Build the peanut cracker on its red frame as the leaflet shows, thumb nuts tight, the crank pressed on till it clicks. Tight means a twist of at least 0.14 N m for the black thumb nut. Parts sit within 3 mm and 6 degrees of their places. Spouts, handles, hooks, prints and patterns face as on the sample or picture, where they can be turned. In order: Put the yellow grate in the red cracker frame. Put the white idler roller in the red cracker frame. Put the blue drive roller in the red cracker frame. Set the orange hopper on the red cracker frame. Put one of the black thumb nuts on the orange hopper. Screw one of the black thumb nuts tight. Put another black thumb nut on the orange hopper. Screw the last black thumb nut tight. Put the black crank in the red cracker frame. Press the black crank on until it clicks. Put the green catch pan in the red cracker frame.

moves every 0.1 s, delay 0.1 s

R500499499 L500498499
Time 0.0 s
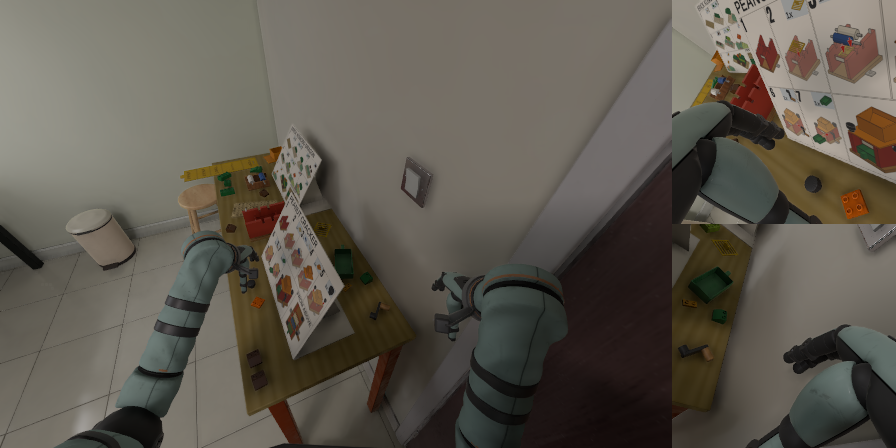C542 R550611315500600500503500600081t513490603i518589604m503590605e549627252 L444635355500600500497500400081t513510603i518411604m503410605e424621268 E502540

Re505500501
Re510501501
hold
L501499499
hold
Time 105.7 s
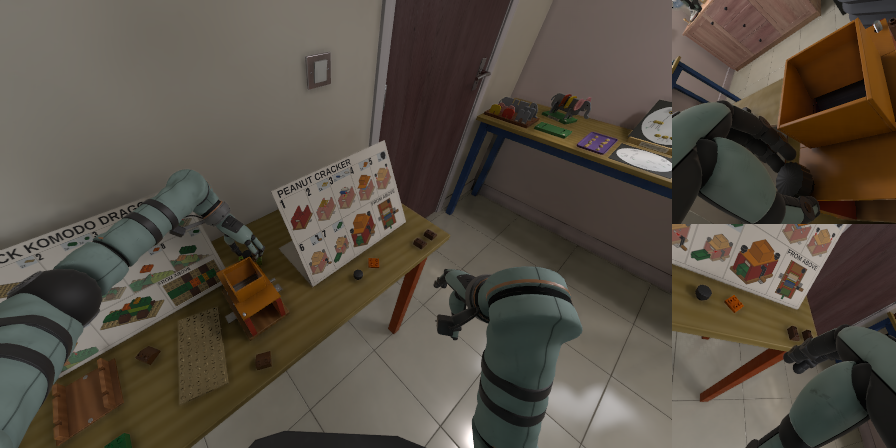C545 R550611308500600497503503600081t513490603i518589604m503590605e557627246 L442632354500600500404500527032t512483604i518438605m503439605e404582293 E502540

L501498498500479500500
L500498498500470500500
L500498498500463500500
L501499499501460500500
L502498500501459499500
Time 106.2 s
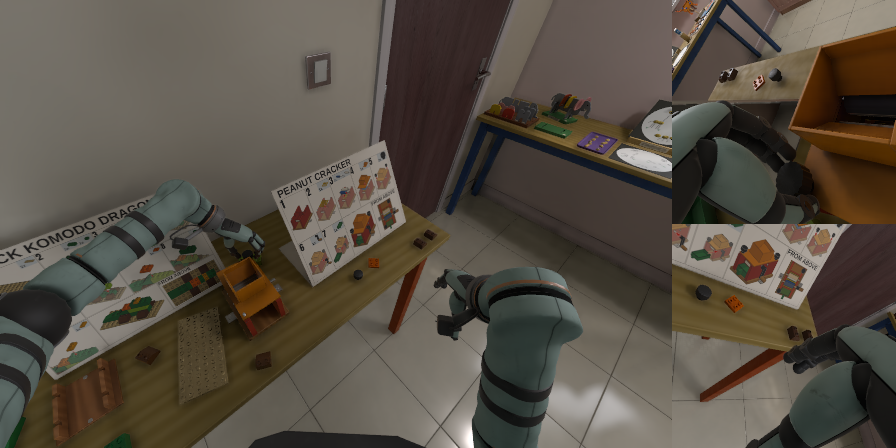C545 R550611308500600497503503600081t513490603i518589604m503590605e557627246 L442632354499600500403499475032t513483604i518438605m503439605e392584283 E502540

L502498499500459499500
L501499499500460499500
L501498500501466499500
L501498499501474500500t500498500i500501500m500502500
L501498499500485500500t500496500i500503500m500504500
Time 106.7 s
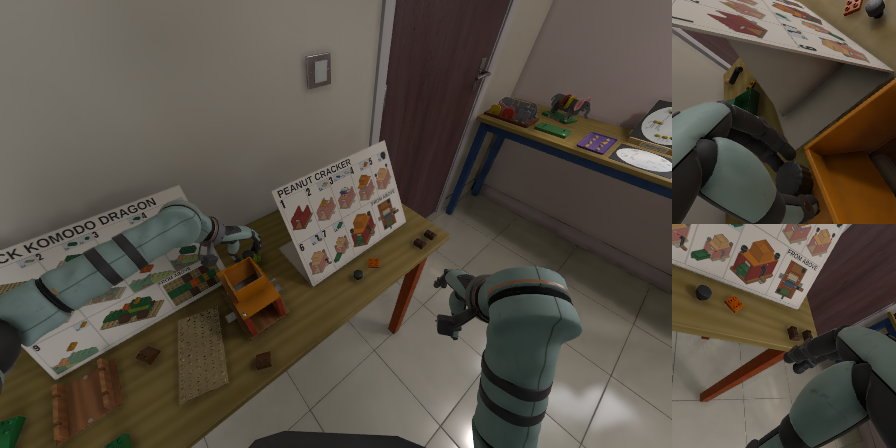C545 R550611308500600497503503600081t513490603i518589604m503590605e557627246 L443632355500600500442501419032t513483604i518438605m503439605e386584276 E502540

Lt500496500m500505500
Lt500496500i500503500m500505500
Lt500496500i500503500m500505500
Lt500496500i500503501m500499500
Lt500501500i500503501m500499500
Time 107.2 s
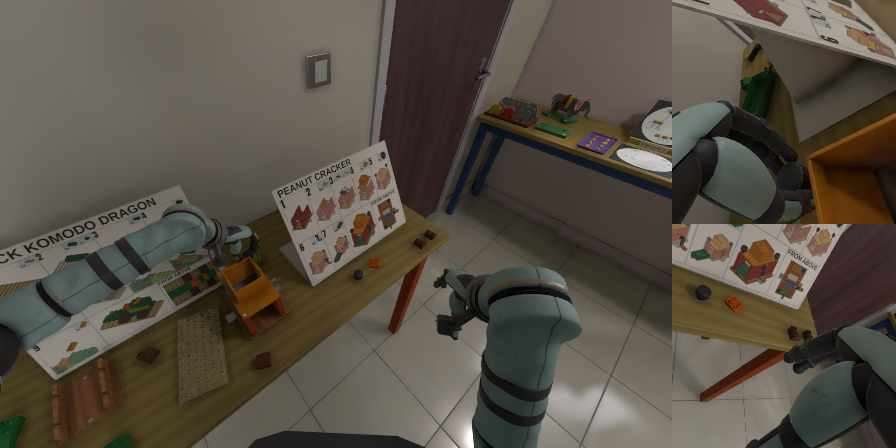C545 R550611308500600497503503600081t513490603i518589604m503590605e557627246 L443632355500600500449500414023t513479605i518442605m503444605e386584276 E502540

Li500504500
Lt500498500i500501500m500501500
Lt501488498i500507498m500504499
Lt501483496i500510497m500506498
Lt501483495i500511497
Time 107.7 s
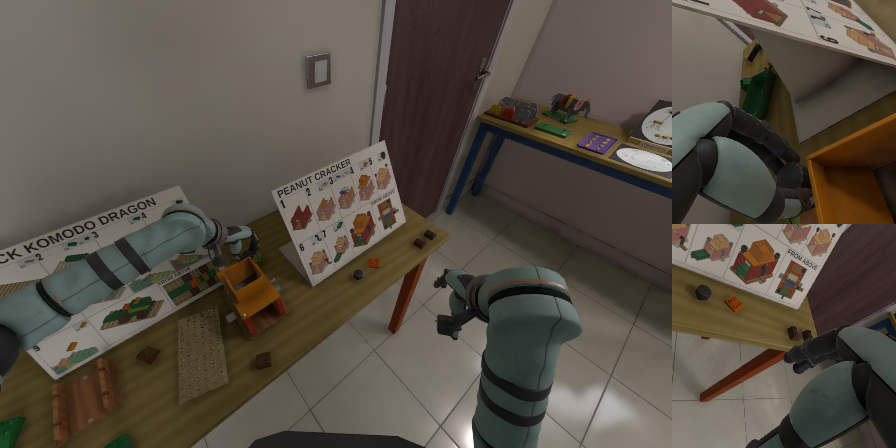C545 R550611308500600497503503600081t513490603i518589604m503590605e557627246 L443632355500600500449500414020t513477605i518445605m503444605e386584276 E502540

L501498500500502500500t501481494i499512496m501507498
L501498499500511500500t501479492i499514495m501508497
L500499499500521500500t501477491i499514495
L500499499500530500500t501476490i499515494m501509496
L500498499500537500500t500473488i498517493m501510496e511501511
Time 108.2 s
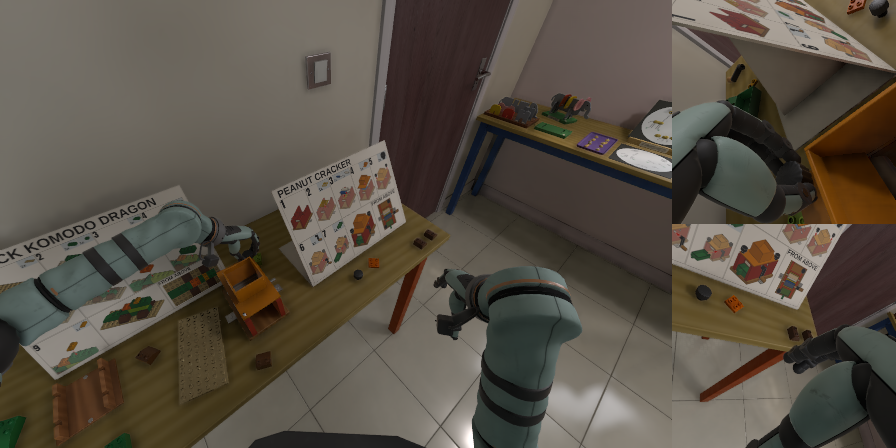C545 R550611308500600497503503600081t513490603i518589604m503590605e557627246 L443632355500600500426500432017t517475604i518446605m503445605e387582278 E502540

L501498499500541500500t498472487i498519492
L501498498501542500500t494473488i499520492
L500498499501541500500i501520492
L499498500500540501500t496475488i501518493
L499497502500535501500t496475488i501518493m500511496
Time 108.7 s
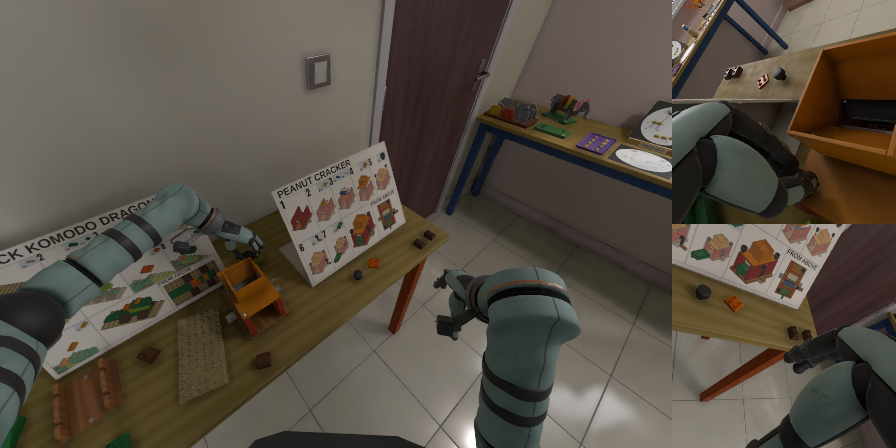C545 R550612308500600497503503600081t513490603i518589604m503590605e558627246 L443632354501600500400501495007t522468602i516450604m504446604e395584286 E502540

L498497503500527501500
L498497503500515501500t494487493i500516493m500510496
Lt493492497i500517493m500510497
Lt494493497m501509497
Li503517493
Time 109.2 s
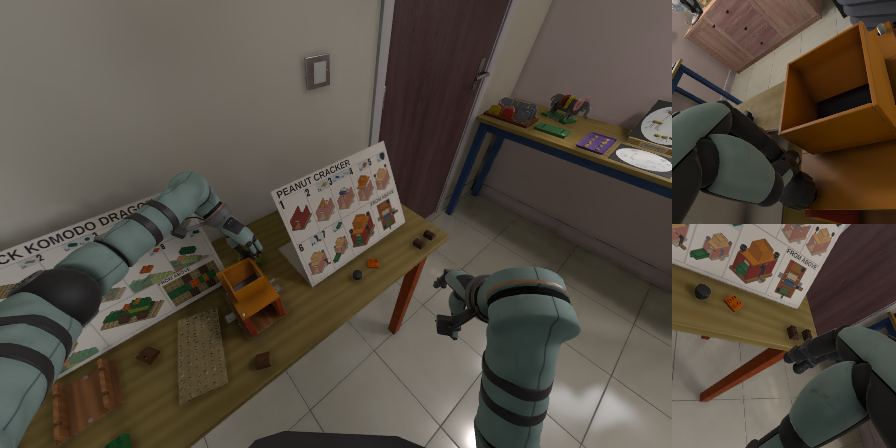C545 R550612308500600497503503600081t513490603i518589604m503590605e558627246 L443632354501600500404501528000t521451596i514452604m503451604e403581294 E502540

Li503518493m501509496
L496497502t494503501i502512495m500503497
L495495501t491520507i501496500m499493500
L495493501t490533509i501485501m500488501
L495492501t489536508i501483501m500486501
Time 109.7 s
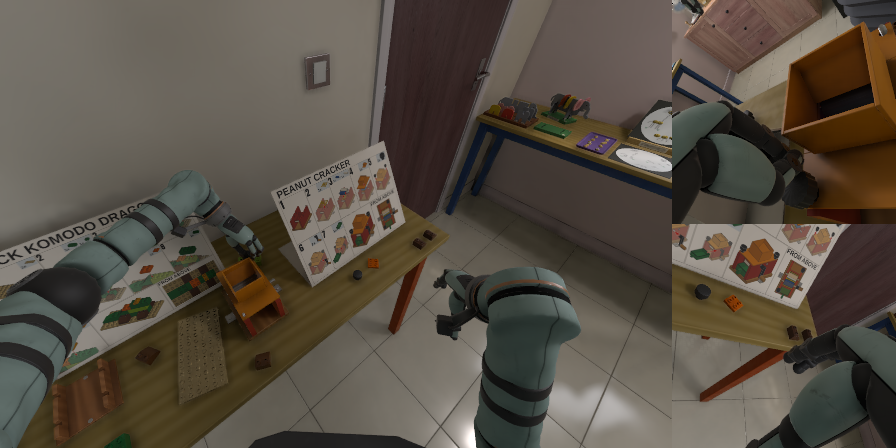C545 R550612308500600497503503600081t513490603i518589604m503590605e558627246 L443630355501600500404501528000t522457598i516447605m504445605e403581294 E502540

L496495501t488539506i501487500
L498497500t491531501i501495500
L500496499t497511500
L501495498500498501500t501497500i500501500
L501495498500490500500t503491501i500501500
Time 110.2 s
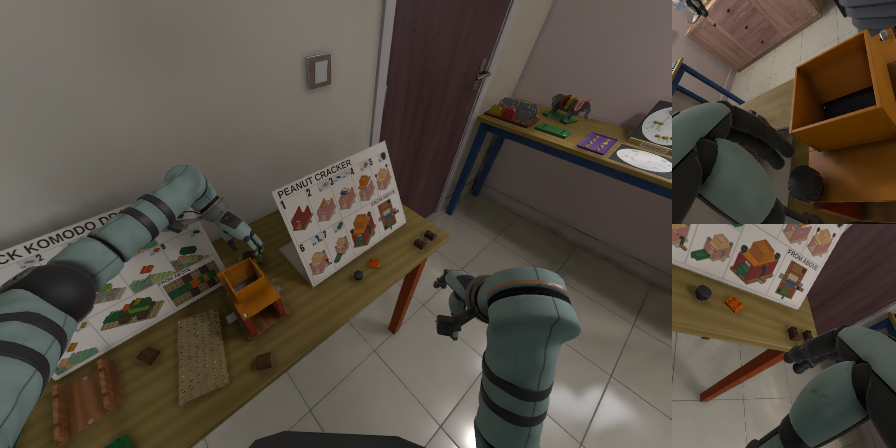C545 R550612308500600497503503600081t513490603i518589604m503590605e558627245 L442629354500600500404500527047t510495604i518435605m504436605e403579294 E502540

L501497498501481500500
L501498498501471500500t501496500
L500499499500465500500
L500499499500463500500
L501498499500462500500
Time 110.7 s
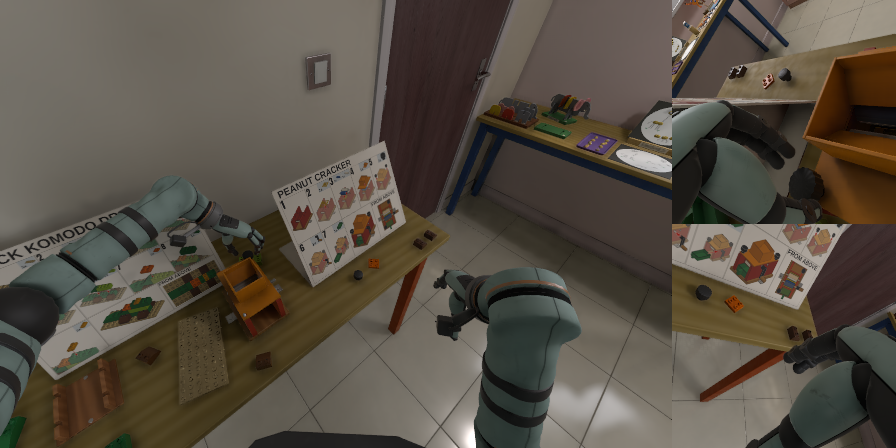C545 R550612308500600497503503600081t513490603i518589604m503590605e558627246 L442628355499600500402499479038t513486604i518435605m504436605e394581286 E502540

L502498499500462499500
L502498499501463499500
L502498500501468500500
L501498500500476499500
L501498500500487499500
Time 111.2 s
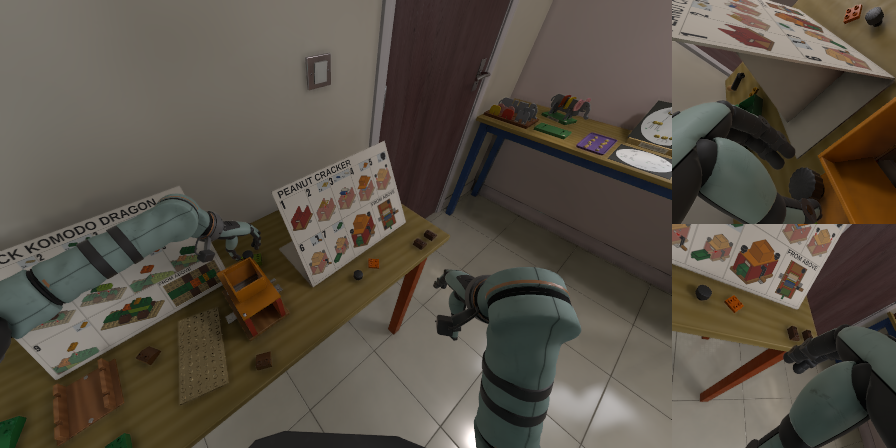C545 R550612308500600497503503600081t513490603i518589604m503590605e558627246 L443628355500600500438500421038t513486604i518435605m504436605e385580278 E502540

hold
L501499499500499500500
hold
hold
L499500499500498501500
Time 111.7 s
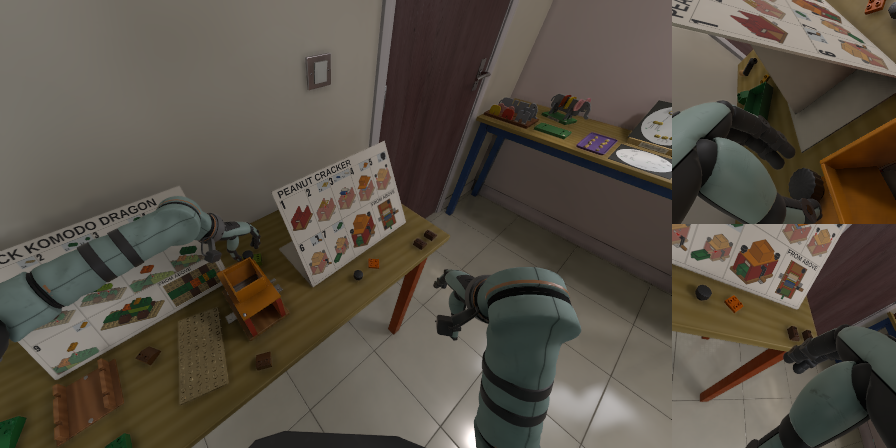C545 R550612308500600497503503600081t513490603i518589604m503590605e558627246 L443628355501600500442501419038t513486604i518435605m504436605e385580277 E502540

L498503500500496501500t500496500i500503500m500501500
L499507500500496501500t500499500i500501500
L500509499t500495500i500503500m500502500
Lt500501500i500499500m500500501
hold
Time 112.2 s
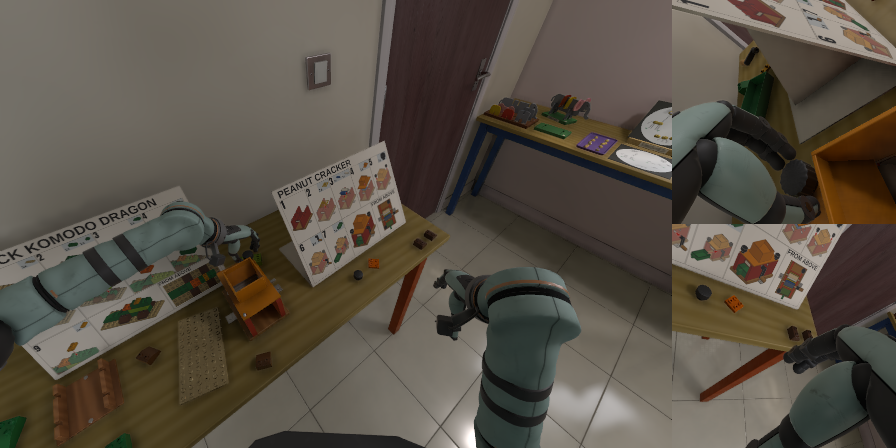C545 R550612308500600497503503600081t513490603i518589604m503590605e558627246 L442632355499600500446500416033t513483604i517438605m504437605e386582277 E502540

L501499499m500499500
Lt500496500i500505500m500506499
Li500505500
Lt500495500i500505500m500505500
Lt500496500i500505500m500505500
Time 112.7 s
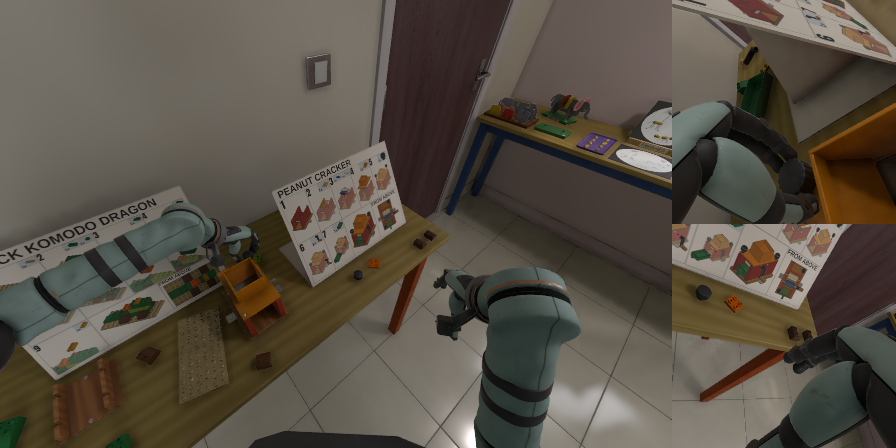C545 R550612308500600497503503600081t513490603i518589604m503590605e558627246 L442632355499600500446500416028t513481604i518441605m504441605e386582277 E502540

Lt500496500i500505500m500504500
Lt500496500i500503500m500505500
Lt500501500i500500499m500502500
Lt501489497i500508498m500503499
Lt502478492i499516495m500506497
Lt502478492m500507497
Lt502478493i499516495m500507497
Li500516495
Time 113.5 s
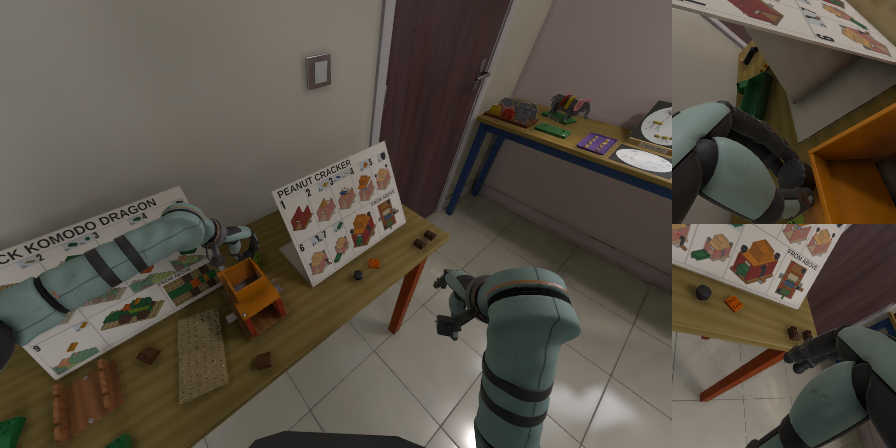C545 R550612308500600497503503600081t513490603i518589604m503590605e558627246 L442632355499600500446500416019t512476604i517444605m503446605e386582277 E502540

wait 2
L500498499500510500500
L500498499500522500500
L500498499500532500500
L500498499500537500500t500478491i499518493m501507497
L501498498500534500500t498477491i499519493m501507497
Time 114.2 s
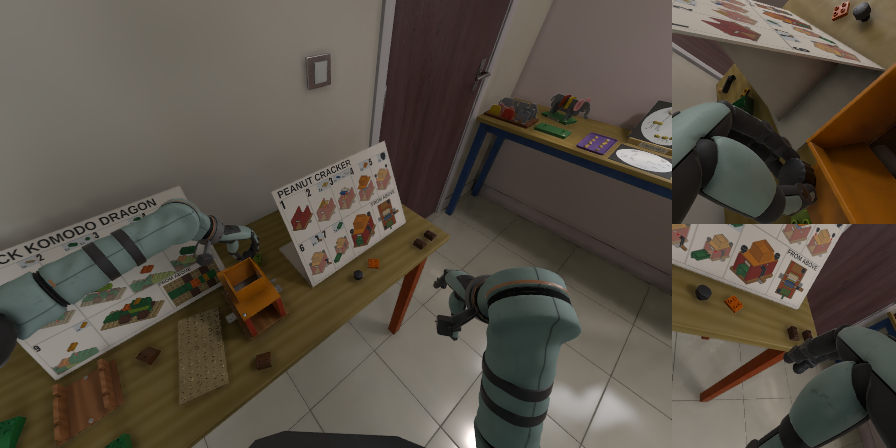C545 R550612308500600497503503600081t513490603i518589604m503590605e558627246 L442632355499600500424499435018t516475604i518444606m503447605e387581279 E502540

L501498498500527500500t496475489i499522492m501508497
L502498497500516500500t495473487i499524490m501509496
Lt493473488
Lt492473488
L502497497500501501500t491473488
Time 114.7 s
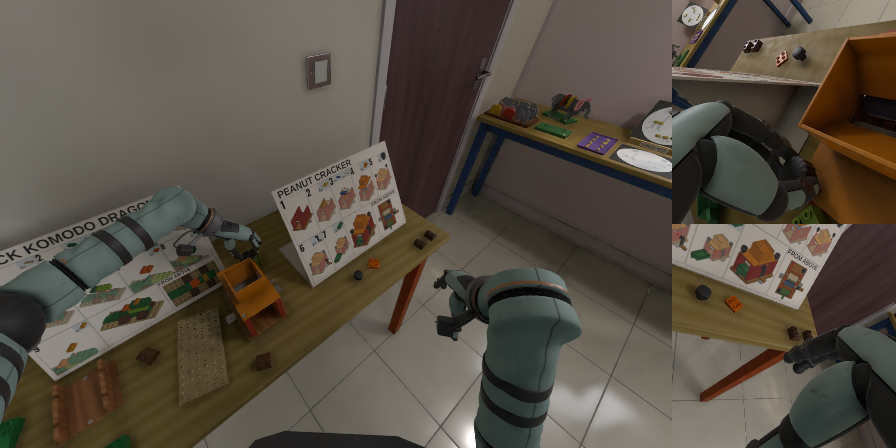C545 R550612308500600497503503600081t513490603i518589604m503590605e558627245 L442632355500600500405500470016t521474604i518444606m503448604e391581283 E502540

hold
hold
L501498496t490473487
L502498495
L502498494
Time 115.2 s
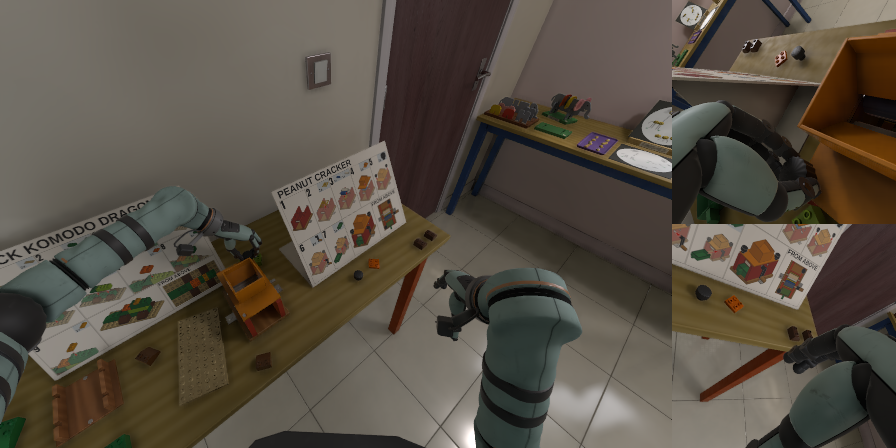C545 R550612308500600497503503600081t513490603i518589604m503590605e558627245 L442632355500600500405500470016t519474604i518444606m502447604e391581283 E502540

L502498494t490473487m502509496
L503498493
hold
L502498494t492473487i498522491m502511495
Li498517493m501513494
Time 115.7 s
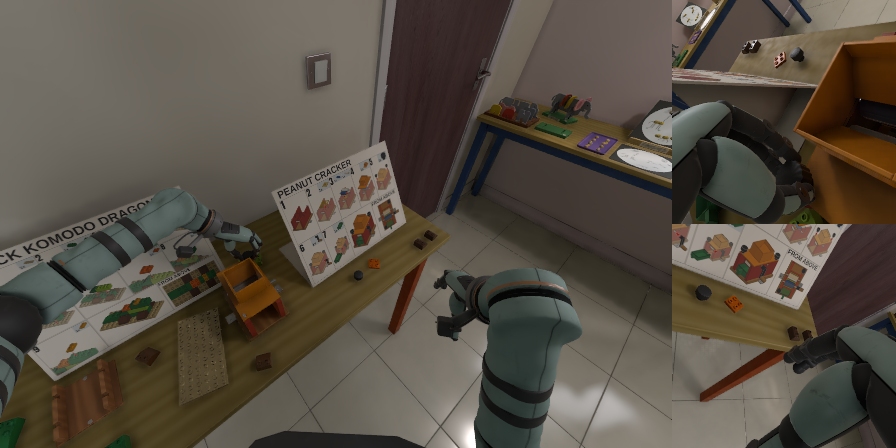C545 R550612308500600497503503600081t513490603i518589604m503590605e558627245 L443632353500600500405500470016t513475604i519448605m503444605e391581282 E502540

Lt498474488i498515494m501515494
hold
Lt498480492i498511496m501512496
Lt499493498i500504499m501504499
Lt500501500i501500500m500499500
Lt500501500i501499500m500499500
Lt499501500i500499500m500498500
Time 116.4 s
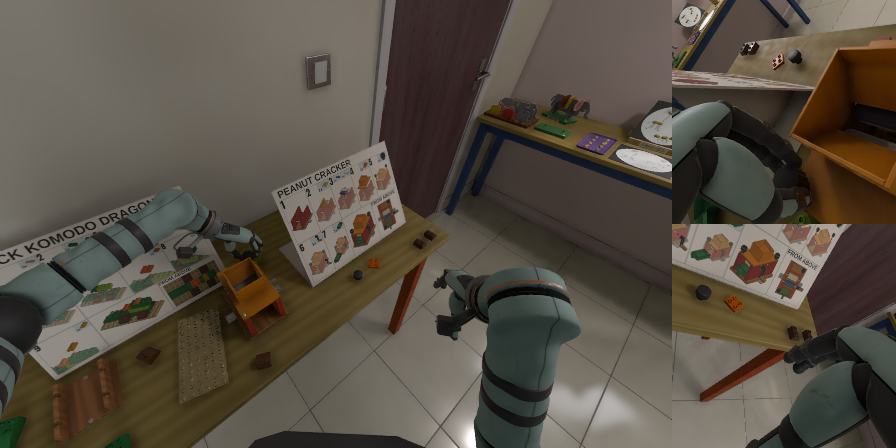C545 R550612308500600497503503600081t513490603i518589604m503590605e558627246 L442632354500600500405500470018t511476604i519448605m503442606e391581283 E502540

Lt499502500i500498500m500498500
Lt500506500i500494500m500495500
Lt501508500i499490500m500494499
L501498499t502506500m501497499
Li499496500
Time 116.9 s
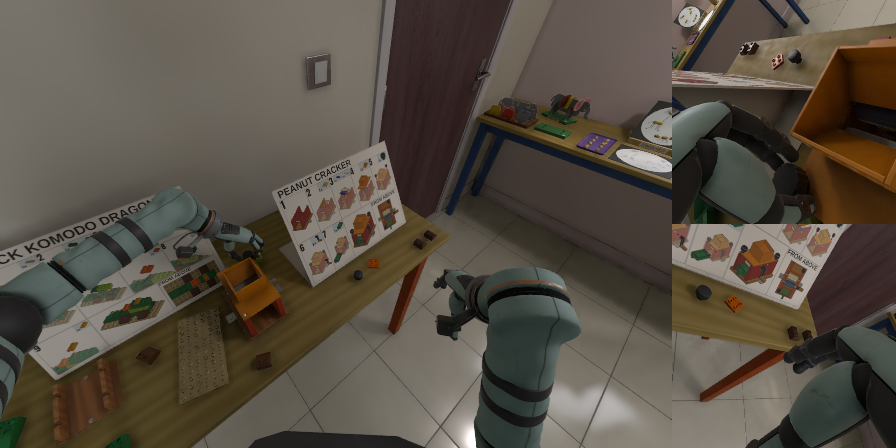C545 R550612308500600497503503600081t513490603i518589604m503590605e558627246 L442632354499600500404499471032t511483604i519440605m503436605e391581283 E502540

Lm500501500
Lm500501500
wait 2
L501492499
L501485499
L501474499
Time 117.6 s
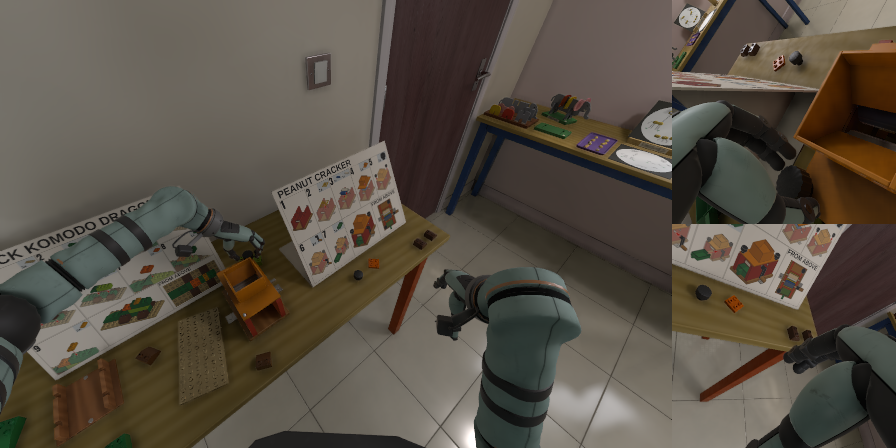C545 R550612308500600497503503600081t513490603i518589604m503590605e558627246 L443630353499600500404499471035t512485604i518437605m503437605e391581283 E502540

L503465499500499500500t500503500i500497500m500497500
L514465498500496500500
L526472498500492500500m500498500
L537483498500487500500
L544493498500484500500
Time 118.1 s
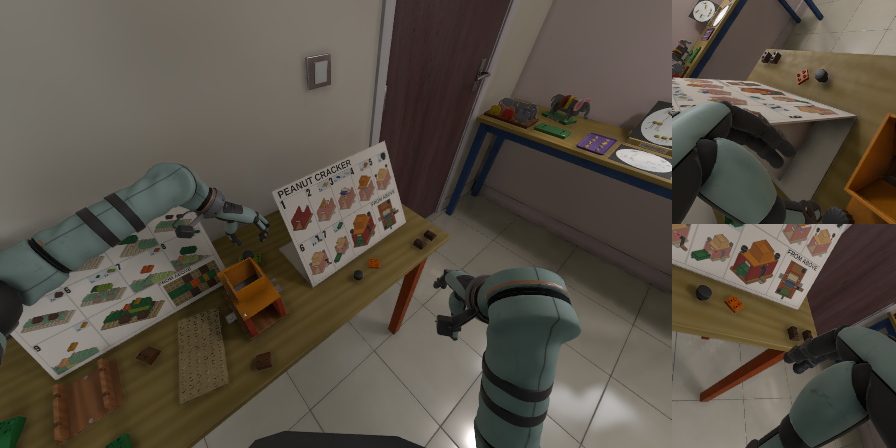C545 R550612308500600497503503600081t513490603i518589604m503590605e558627246 L450615353499600500408499462040t512487604i518435605m503434605e389573285 E502540

L547498498500483499500
L547499497500482499500e520507515
L547499497501482500500
L546501497501482500500
L544506497500482499500
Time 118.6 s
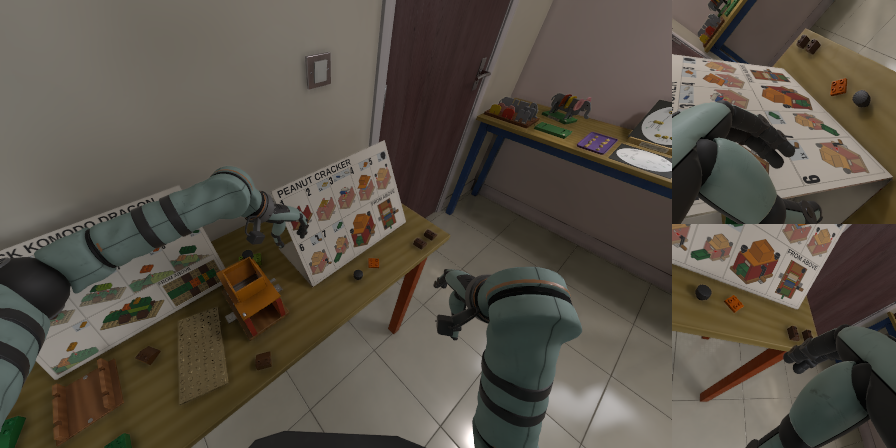C545 R550611308500600497503503600081t513490603i518589604m503590605e557627246 L475615353499600500425499434040t512487604i518434605m503434605e398574293 E502540

L543512497500482499500
L541518498500482500500
L538524498501483500500
L535531497501483500500
L532535497500483500500
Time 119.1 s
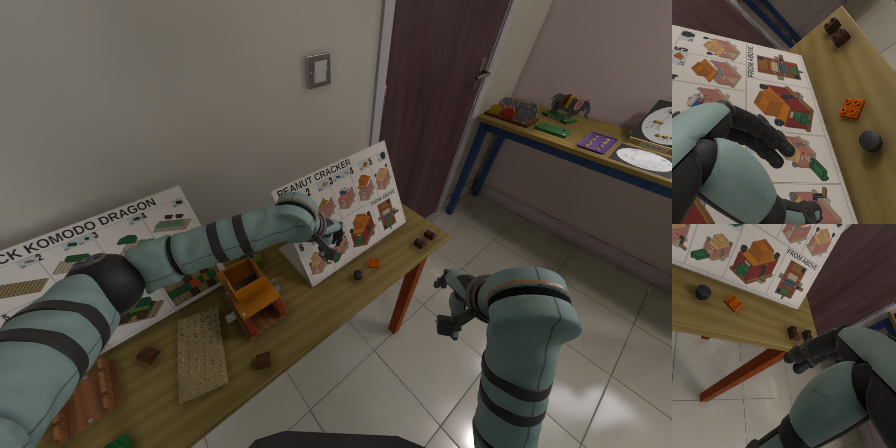C545 R550611308500600497503503600081t513490603i518589604m503590605e557627246 L500627352499600500454499411040t512487604i518434605m503434605e421584300 E502540

L527533497500486500500
L521527498501489500500
L514519498501492500500
L508511498500495500500
L503505499
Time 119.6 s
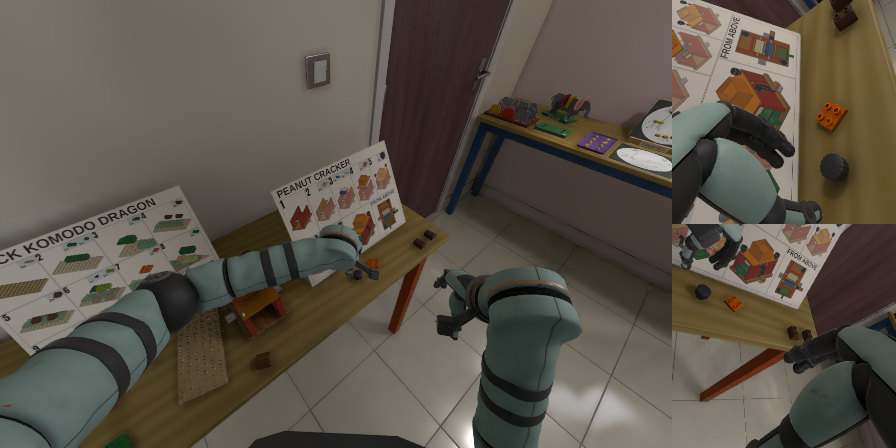C545 R550611308500600497503503600081t513490603i518589604m503590605e557627246 L510640351499600500471500404040t512487604i518434605m503434605e434591299 E502540

L500500499500499499500
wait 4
L499499499
hold
L499499499
hold
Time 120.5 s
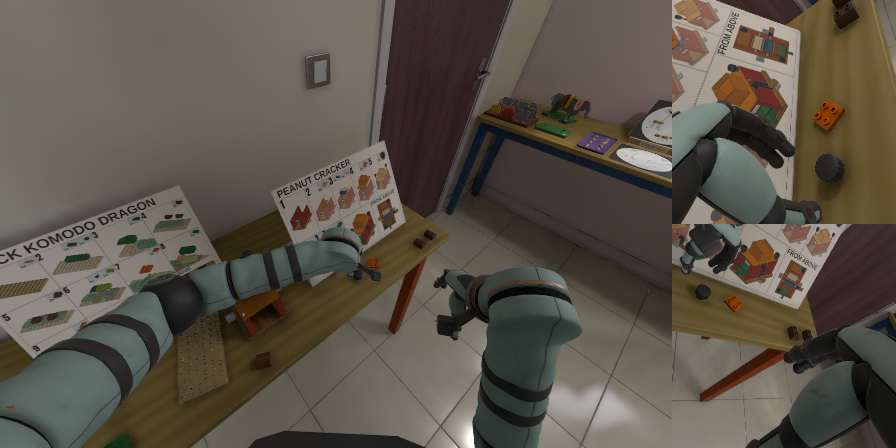C545 R550611308500600497503503600081t513490603i518589604m503590605e557627246 L510641351500600500472500404040t512487604i518434605m503434605e435592298 E502540

hold
L502502501
L504507504
L507514507
L510519508501500500500
L508519506
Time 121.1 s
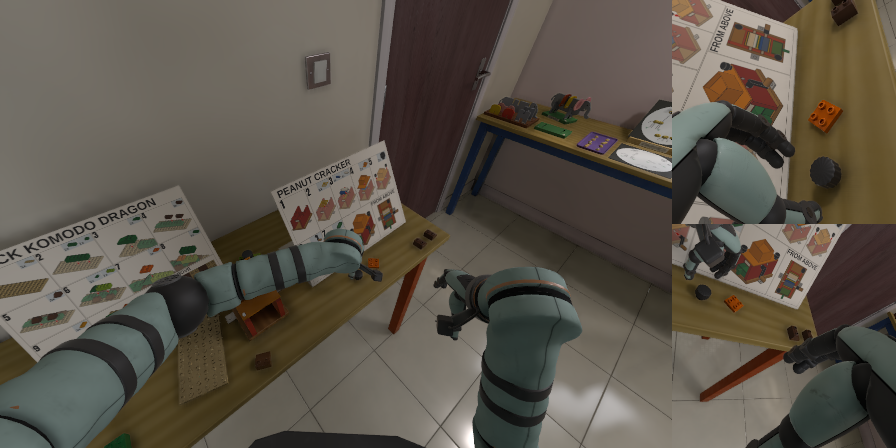C545 R550611308500600497503503600081t513490603i518589604m503590605e557627246 L512645353500600500472499404040t512487604i518434605m503434605e439593298 E502540

L504516503
L501512500
L500509499
L500505499
hold
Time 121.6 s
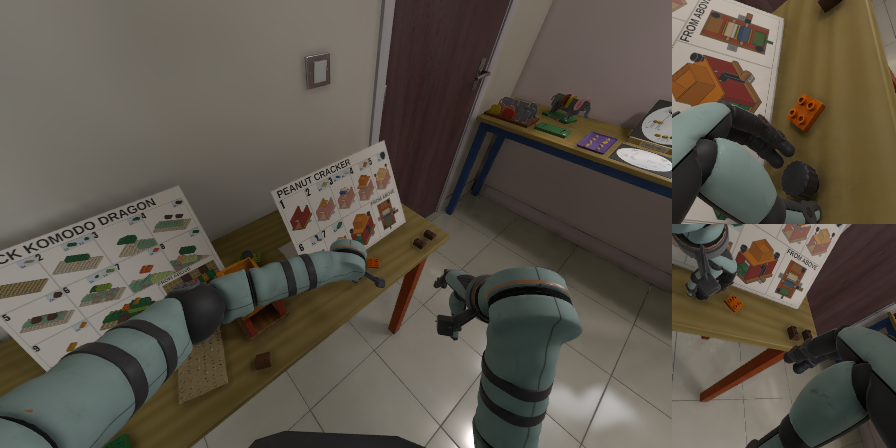C545 R550611308500600497503503600081t513490603i518589604m503590605e557627246 L514654355500600500472500404040t512487604i518434605m503434605e444595296 E502540

hold
L499498499t500497500i500502500m500503500
Lt500495500i500505500m500505500
hold
Lt500496500i500504500m500505500
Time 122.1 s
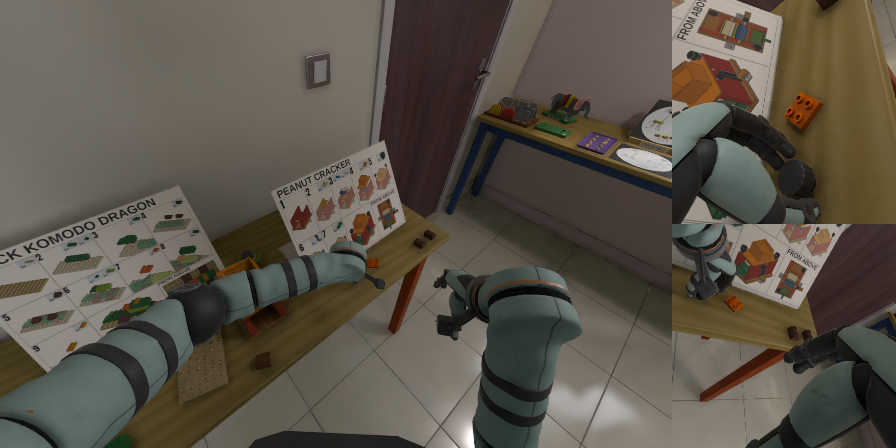C545 R550612308500600497503503600081t513490603i518589604m503590605e557627246 L514654355500600500472500404034t512484604i518438605m503438605e444595296 E502540

Lt500496500i500504500m500505500
Li500504500m500505500
Lt500497500i500504500m500505500
Lt500497500i500504500m500505500
Lt500497500i500504500m500505500
